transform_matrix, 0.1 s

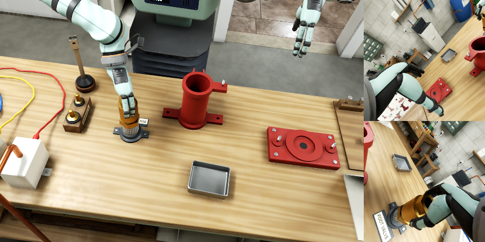R 549 -47 144, -1 0 -100, 91 42 0, 57, tips 13 4 104, 18 74 105, 3 74 106. L 387 366 310, 0 0 -100, -100 0 0, 81, tips 13 10 103, 18 -89 104, 3 -89 105. Base. Camera 1055 132 803, -59 -3 -81, -14 99 7
right matrix: -0.420 0.908 -0.007 0.549 0.908 0.420 0.004 -0.047 0.006 -0.004 -1.000 0.144; gripper: 0.057; thumb: 0.013 0.004 0.104; index: 0.018 0.074 0.105; middle: 0.003 0.074 0.106
left matrix: -0.001 -1.000 -0.001 0.387 -1.000 0.001 0.000 0.366 0.000 0.001 -1.000 0.310; gripper: 0.081; thumb: 0.013 0.010 0.103; index: 0.018 -0.089 0.104; middle: 0.003 -0.089 0.105
base: 0.000 0.000 0.000

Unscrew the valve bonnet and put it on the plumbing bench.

right matrix: 0.023 1.000 -0.003 0.549 1.000 -0.023 0.002 -0.046 0.002 -0.003 -1.000 0.143; gripper: 0.056; thumb: 0.012 0.005 0.105
left matrix: -0.001 -1.000 -0.002 0.387 -1.000 0.001 -0.002 0.366 0.002 0.002 -1.000 0.309
